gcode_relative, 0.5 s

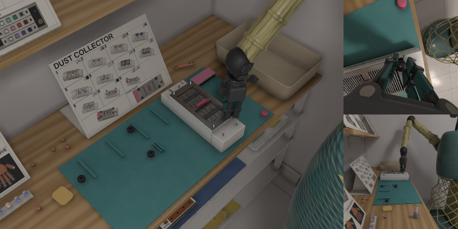R 550 -186 103, 0 0 -100, -78 62 0, 21. Base. Camera 82 604 1124, 45 -47 -76, -73 -69 0

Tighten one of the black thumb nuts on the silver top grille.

G91 G1 X0.0 Y0.0 Z-0.2 A0.1 B0.2 C-59.8 S14.7
